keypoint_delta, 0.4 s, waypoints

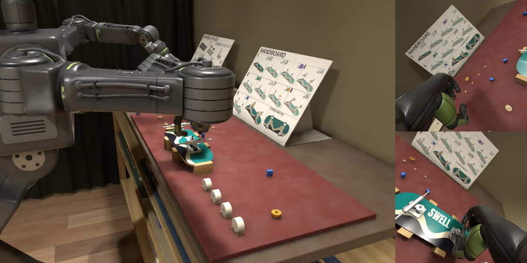R -16 340 841, -1 100 0, 94 1 34, 17, tips 17 24 107, 17 69 108, 6 43 74, -10 41 64, -22 39 58. L -75 294 1201, 0 100 0, -100 0 -1, 16, tips 17 -25 106, 17 -69 108, 6 -43 74, -10 -40 66, -21 -39 60. Base. Camera 425, 0 36 93, 100 1 0

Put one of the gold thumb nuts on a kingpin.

R574509379499500492501500509t500500500i500500500m500500500r500500502l501500501 L500500499504499501495499501t500500500i500500500m500500499l500500500 B500500500
